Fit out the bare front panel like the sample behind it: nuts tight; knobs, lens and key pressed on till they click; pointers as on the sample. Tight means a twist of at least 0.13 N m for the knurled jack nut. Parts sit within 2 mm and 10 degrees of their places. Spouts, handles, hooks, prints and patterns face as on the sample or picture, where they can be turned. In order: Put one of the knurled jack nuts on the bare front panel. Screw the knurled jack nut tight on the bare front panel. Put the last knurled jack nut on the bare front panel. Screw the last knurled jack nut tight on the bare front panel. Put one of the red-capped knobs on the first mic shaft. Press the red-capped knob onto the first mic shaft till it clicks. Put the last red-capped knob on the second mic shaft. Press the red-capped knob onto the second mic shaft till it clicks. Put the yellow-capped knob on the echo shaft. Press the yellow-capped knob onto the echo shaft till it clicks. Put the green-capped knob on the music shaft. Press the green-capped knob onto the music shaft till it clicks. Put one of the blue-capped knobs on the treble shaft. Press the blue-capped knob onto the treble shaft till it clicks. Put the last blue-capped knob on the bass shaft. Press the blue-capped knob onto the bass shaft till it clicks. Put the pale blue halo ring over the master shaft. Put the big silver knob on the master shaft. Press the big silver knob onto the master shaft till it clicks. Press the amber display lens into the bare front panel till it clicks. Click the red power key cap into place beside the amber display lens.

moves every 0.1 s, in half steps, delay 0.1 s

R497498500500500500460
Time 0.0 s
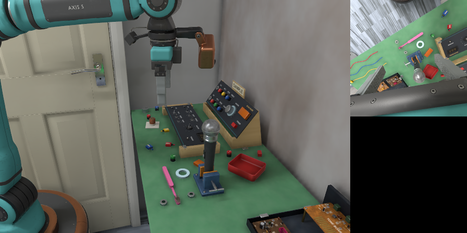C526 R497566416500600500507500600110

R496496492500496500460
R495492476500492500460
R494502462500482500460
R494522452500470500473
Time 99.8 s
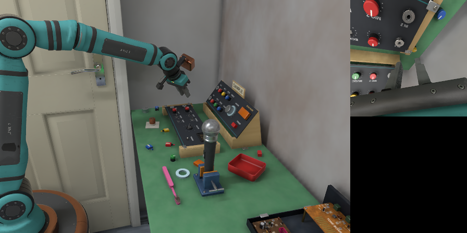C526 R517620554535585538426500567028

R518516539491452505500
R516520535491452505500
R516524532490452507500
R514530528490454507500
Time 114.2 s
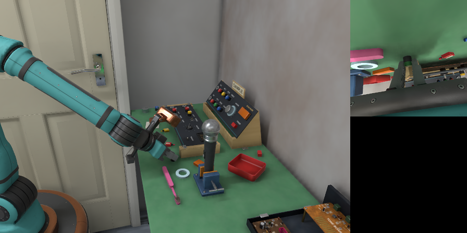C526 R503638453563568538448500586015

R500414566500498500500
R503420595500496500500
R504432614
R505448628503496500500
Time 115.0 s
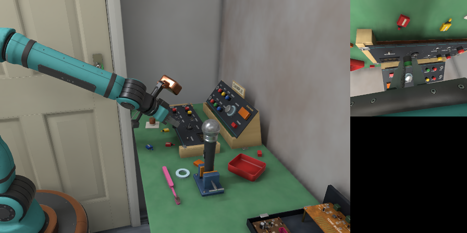C526 R505620486562568539446500584015

R503496641
R502508638
R503518631500496500500
R501528607
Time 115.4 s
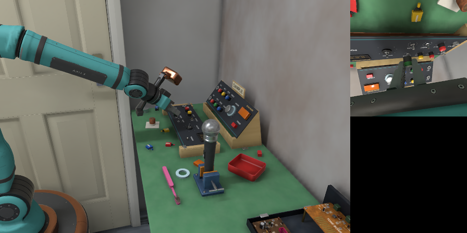C526 R505619506561568541444500583015

R500534576500496500500
R500524543
R498512519
hold
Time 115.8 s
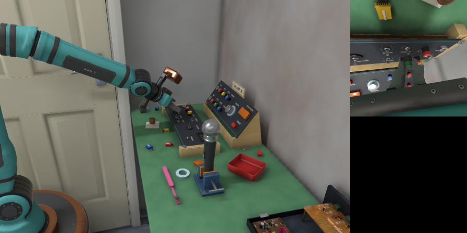C526 R506625521560568542443500582015

hold
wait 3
R498496496
hold
hold
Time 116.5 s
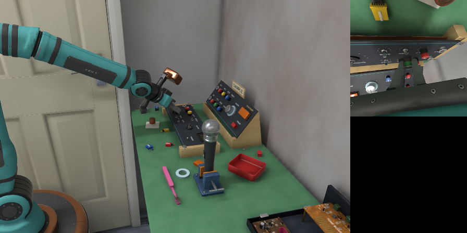C526 R506625521560568542443500582015

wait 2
R500506497
R500514497
R500520497
R498520499
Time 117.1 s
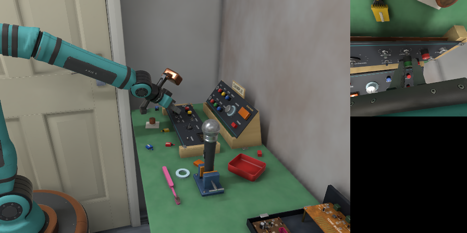C526 R506626521560568542443500582015

R500516500
hold
hold
hold
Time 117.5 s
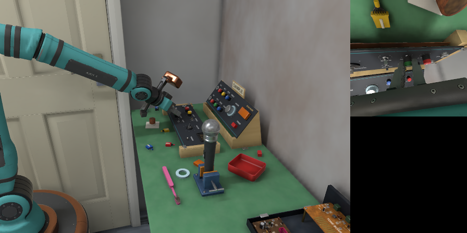C526 R506629521560568542443500582015

R498500499502500501510
R498500499502500501506
hold
R498496499
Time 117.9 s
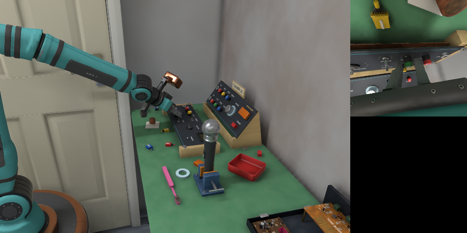C526 R506629521560568542443500582021

R498486499
R497470498
R495464496
R495468496
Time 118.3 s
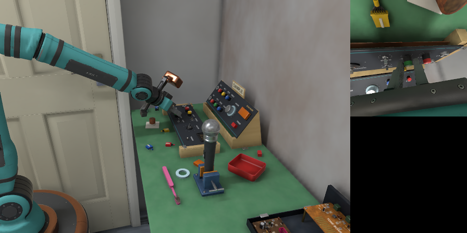C526 R506628521560568542443499582021

R497480498
hold
hold
hold
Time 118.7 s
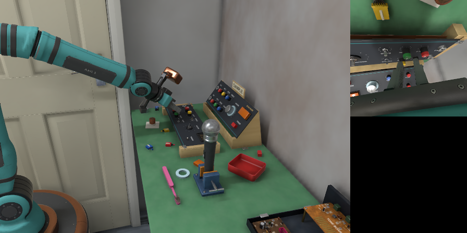C526 R506624521560568542443499582021

R498496499500500497478
hold
R498498499500500500500
hold
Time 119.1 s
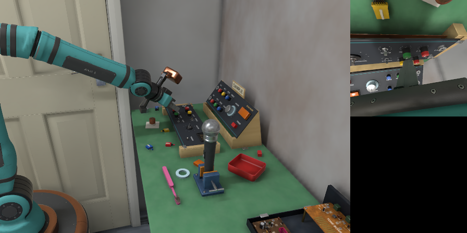C526 R506624521560567542443500582000

R498502499
R498508499
R500516500
R502520501
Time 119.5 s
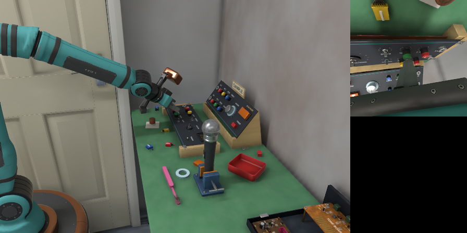C526 R506625521560568542443500582000

R503522502
R505530504
R505534504499500502500
hold
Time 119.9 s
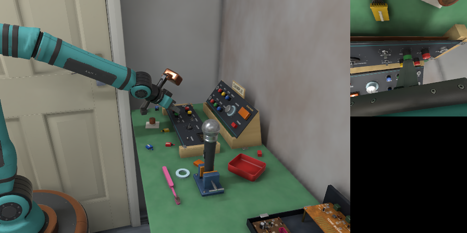C526 R507626521561566543443500582000

hold
hold
R497512500
R497492500
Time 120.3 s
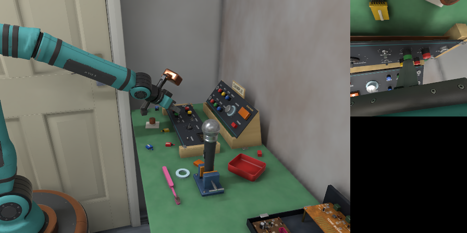C526 R507626521562565543443500582000

R494470508494502511500
R491452521492506514523
R480440545488512519500
R473446568486516522500
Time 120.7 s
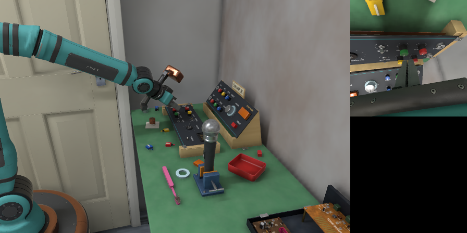C526 R506620524558571539445499583022

R469458590482522527500
R465470602482524529500
R463482610481524531500
R459494615483524532500
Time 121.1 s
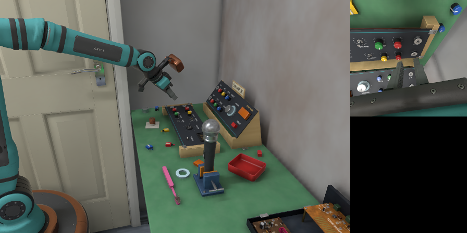C526 R501615540549583525456500590023

R458508617484524533500
R460524611486524535500
R468554581488524536500
R475580549490522535500
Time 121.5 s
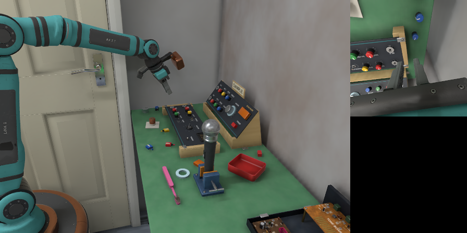C526 R495619558535593511468500595023

R484586521492518530500
R489574504495514524500
R494546498
hold
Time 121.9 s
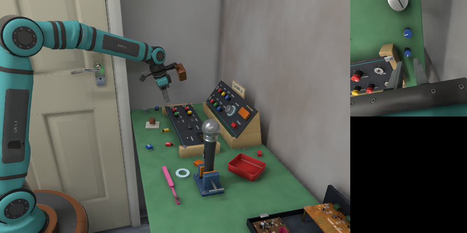C526 R493631561522597505477500597023

hold
hold
hold
R498508499
R498520499
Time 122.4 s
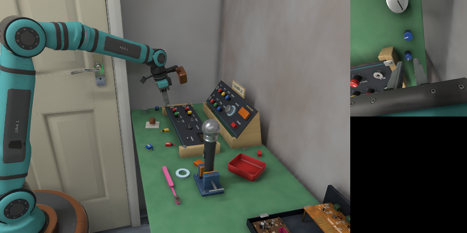C526 R493633561520598505477500597023

R498532499
R498536499
R497530500
R497522500
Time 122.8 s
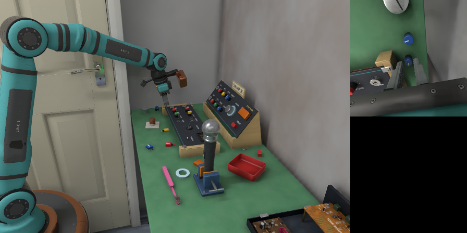C526 R493639561520598505477500597023

R498512499
hold
R498500499
R498498499500500500477
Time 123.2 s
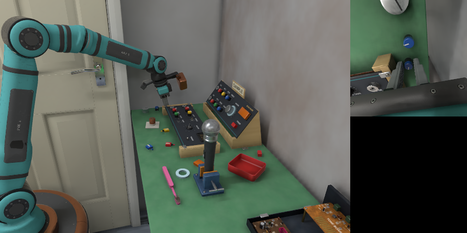C526 R493641561520598505477500597023

hold
hold
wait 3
R498474499
R498448496500498500500
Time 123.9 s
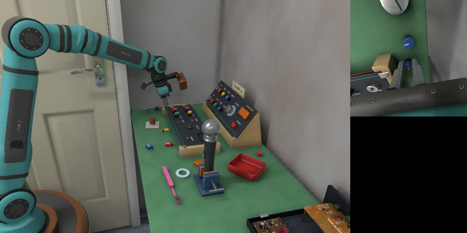C526 R493641561520598505477500597016

R502414491500494500500
R507394480500488500500
R524392455500484500500
R541408430500484500500
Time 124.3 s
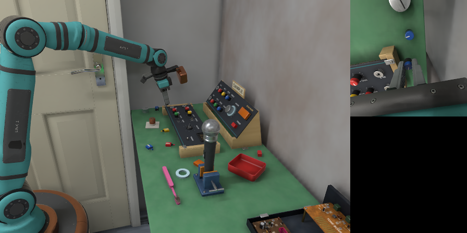C526 R494628559520598506474500596016

R555430406500484500500
R563450392500484500500
R568468386500484500500
R569484381500484500500
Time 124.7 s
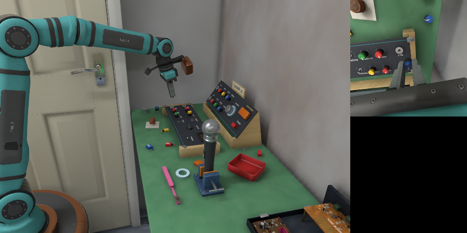C526 R501617547519598507466500594016

R569496381498484499500
R567508383498484499500
R566524387498484499500
R559540397500484500500
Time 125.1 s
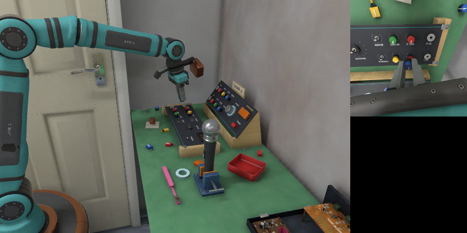C526 R513616528518598509457500590016

R545550421500486500500
R527550448500490500500
R512536474
R504518488
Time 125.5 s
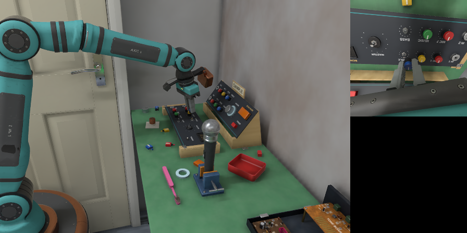C526 R521624514517598511450499586016

hold
hold
hold
R498504499
R497512498501500498500
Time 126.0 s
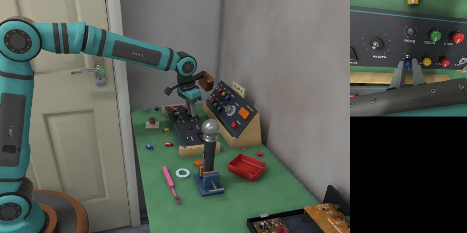C526 R522626513517598511449500586016

R497518498
R498520499
hold
R498506499
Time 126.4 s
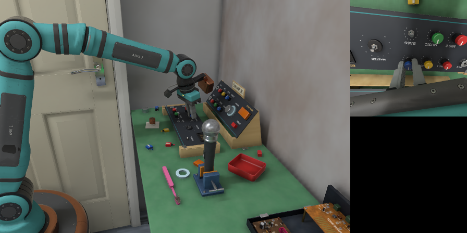C526 R522629512518598511449500586016

hold
hold
R498500499500500500510
R498500499500500500506
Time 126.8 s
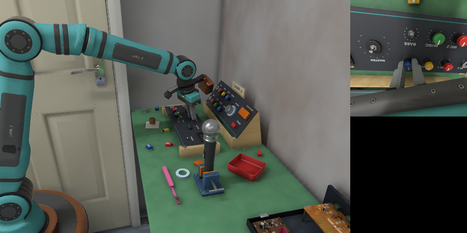C526 R522630513518598511449500586020

hold
hold
R500488500
R506472502
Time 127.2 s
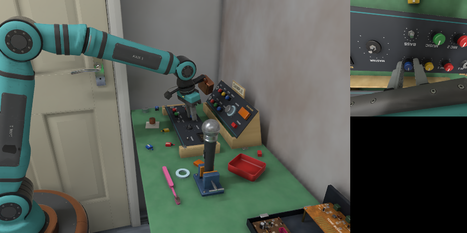C526 R522630513518598511449500586022

R508462503
R508466503
hold
R500490500
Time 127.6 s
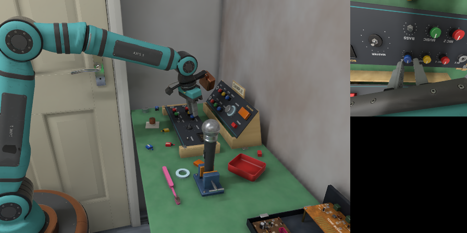C526 R523625513518598511449500586022

hold
R498496499500500500478
R498496499
hold
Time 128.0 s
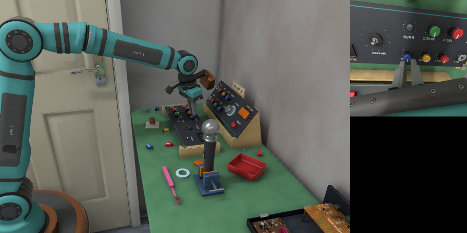C526 R523625513518598511449500586000

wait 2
R498504499
R498510499
R498516499
R500518500
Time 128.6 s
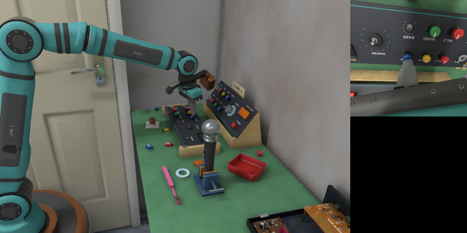C526 R524626514518598511449500586000

R500520500
R500528500
R501534498
R503538500
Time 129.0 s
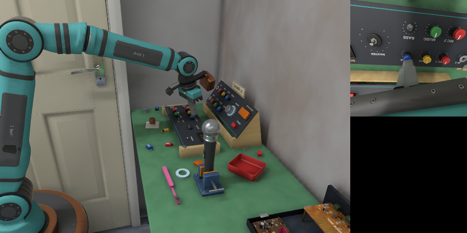C526 R524627514518598511449500586000

R503538500
hold
hold
R500514500
R496488502
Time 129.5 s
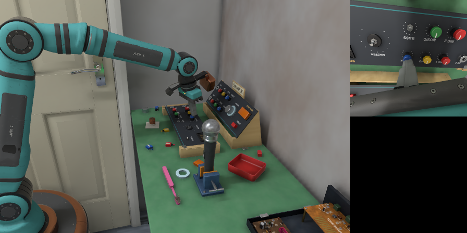C526 R524627513518598511449499586000

R481458515498508503500
R462430536496516505528
R434424563495524506500
R415444584497530508500
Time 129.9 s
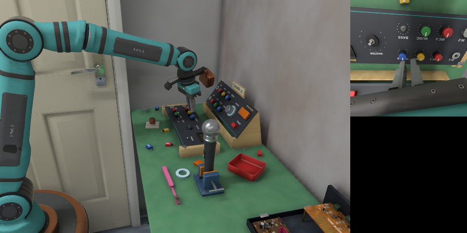C526 R519619518516598508455500589028

R406470597495532509500
R401486603497532510500
R400500604496532512500
R400510604497532510500
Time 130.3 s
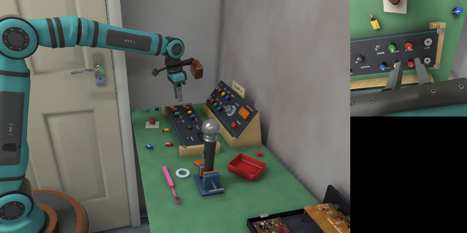C526 R504616535511599503472500596028

R401522603499532512500
R402532601499532512500
R407548595500532513500
R417564585500530513500
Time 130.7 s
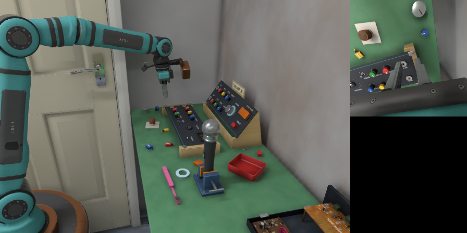C526 R488621552506600500490500600028

R438570561500526510500
R461564538501520508500
R479544517
R491522505500506503500
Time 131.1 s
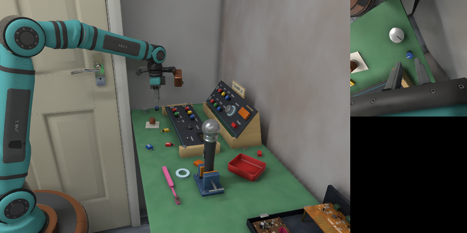C526 R480632561500600500503500600028

hold
hold
hold
R498508499
R498520499
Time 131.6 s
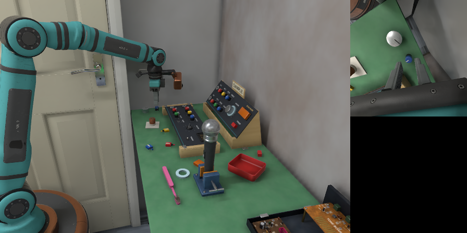C526 R480633561500600500504500600028

R498532499
R498536499
R497532498
R498524499
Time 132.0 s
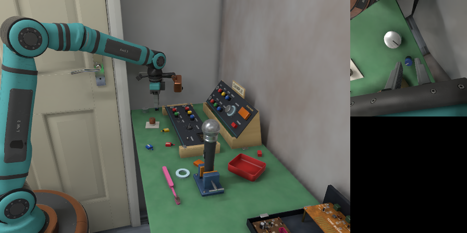C526 R480639561500600500504500600028

R498512499
hold
hold
R498498499500500500472
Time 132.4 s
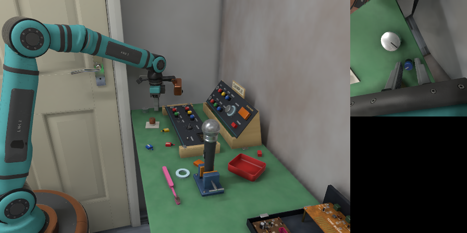C526 R480641561500600500504500600028

hold
hold
hold
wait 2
R497476498501496498500
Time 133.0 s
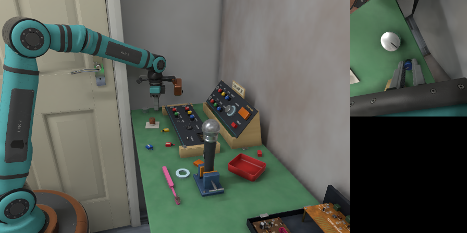C526 R480641561500600500504500600015

R498454496501488498500
R501432488500476500500
R509426479500464500500
R518432463500456500500
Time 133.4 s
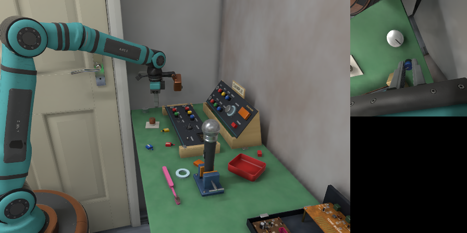C526 R480633560500600500493500600015

R526442449500452500500
R529452439500450500500
R533462434500450500500
R534470430500450500500
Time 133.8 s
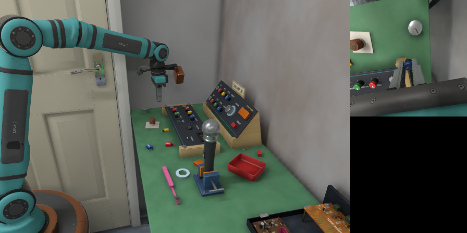C526 R485625551500600500466500594015

R535474428500450500500
R536480427500450500500
R536484427500452500500
R537488425500452500500
